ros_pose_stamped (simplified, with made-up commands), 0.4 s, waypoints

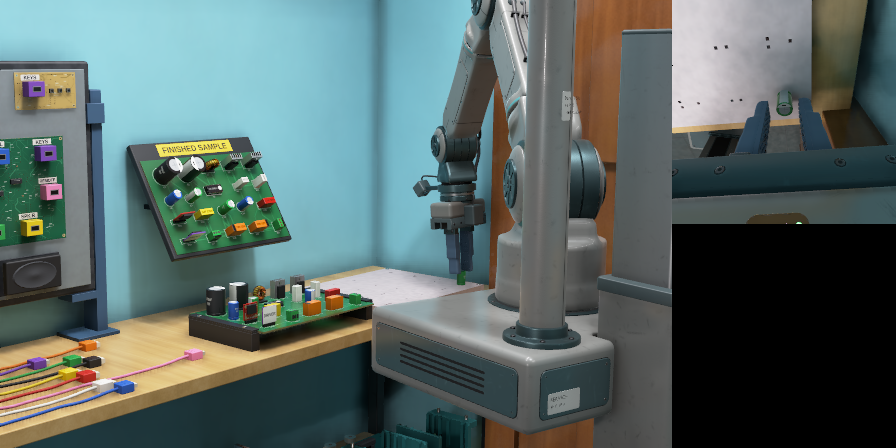R 522 -239 35, -9 -2 -100, 25 -97 -1, 27. Base. Camera -937 1014 407, 82 -55 -15, -56 -83 0
pose: {position: {x: 0.5222, y: -0.2393, z: 0.0348}, orientation: {x: 0.991, y: 0.126, z: -0.046, w: 0.003}}
gripper: {position: 0.0274}
base: {forward: 0.0000, left: 0.0000, turn_left: 0.000}

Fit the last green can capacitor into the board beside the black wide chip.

pose: {position: {x: 0.5222, y: -0.2394, z: 0.0203}, orientation: {x: 0.991, y: 0.126, z: -0.046, w: 0.003}}
base: {forward: 0.0002, left: 0.0000, turn_left: 0.000}
